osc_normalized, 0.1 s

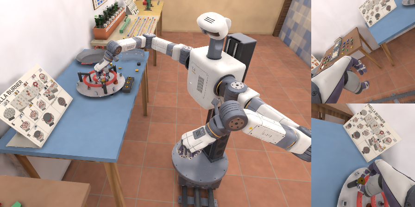R 601 -371 134, 1 0 -100, 100 2 1, 10, tips 15 29 124, 15 63 125, 7 45 63, -10 43 56, -22 42 51. L 420 410 223, 0 -1 -100, -94 34 0, 25, tips 15 -27 124, 24 -67 126, 7 -67 126, -10 -40 66, -21 -40 60. Base. Camera 709 778 819, -30 -72 -63, -92 39 -1

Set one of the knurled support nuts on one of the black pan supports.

[0.001, -0.002, -0.013, 0.005, 0.008, 0.000, 1.00, 0.000, 0.000, 0.000, 0.000, 0.000, 0.000, 0.000, 0.000, 0.000, 0.000, 0.000, 0.000, 0.000, 0.000, 0.000, 0.000, 0.000, 0.000, 0.000, 0.000, 0.000, 0.48, 0.000, 0.000, 0.000, 0.000, 0.000, 0.000, 0.000, 0.000, 0.000, 0.000, 0.000, 0.000, 0.000, 0.000, 0.000, 0.000, 0.000, 0.000]
